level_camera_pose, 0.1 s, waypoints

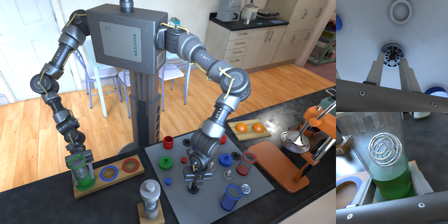R -325 788 451, 41 35 -84, -90 0 -44, 56. L 156 796 443, 0 100 0, 99 0 11, 28. Base. Camera 835, 3 65 76, 100 -5 0
R419697363541535416410500456056 L539699361500600500599500511028 B500500500

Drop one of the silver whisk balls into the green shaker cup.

R419699363541535416410501457046 L539700361499600500599500510028
